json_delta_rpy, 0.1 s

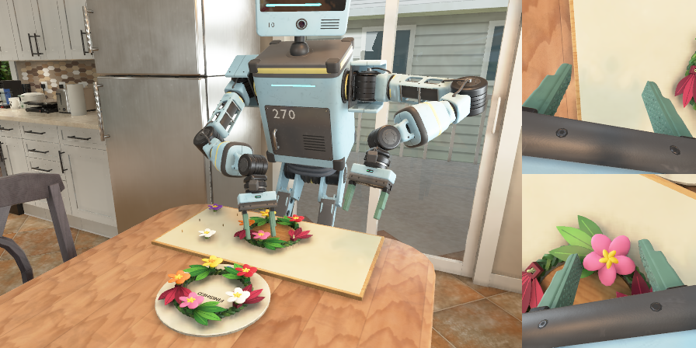R 558 69 784, 39 31 -87, 62 -78 -1, 64. L 485 338 879, 48 -13 -87, -26 -97 0, 80. Base. Camera 1418 502 1264, -85 -43 -29, -45 90 -1

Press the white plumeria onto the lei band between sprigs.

{"right": {"position": {"x": 0.3, "y": -1.7, "z": 9.1}}}
